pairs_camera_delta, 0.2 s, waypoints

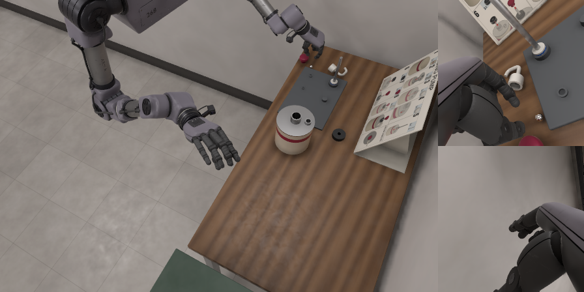R 14 40 887, 43 90 -4, 29 -18 -94, 96, tips 15 -12 123, 26 105 124, 5 106 125, -16 106 122, -40 102 103. L 410 -402 1586, 12 40 91, -94 -25 23, 10, tips 15 -29 124, 22 -65 126, 5 -44 75, -11 -40 66, -27 -37 59. Base. Camera 1240, -7 -52 -85

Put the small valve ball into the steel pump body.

R: position x=+0 y=+0 z=+0 rotation rx=+0.1 ry=+0.1 rz=+0.0 | L: position x=+2 y=+12 z=+11 rotation rx=-0.7 ry=+0.8 rz=-1.0 grip=-1 thumb thumb_x=+0 thumb_y=+0 thumb_z=+0 index index_x=+0 index_y=+1 index_z=+0 middle middle_x=+0 middle_y=+0 middle_z=-1 ring ring_x=+0 ring_y=+0 ring_z=+0 little little_x=+0 little_y=+0 little_z=-1
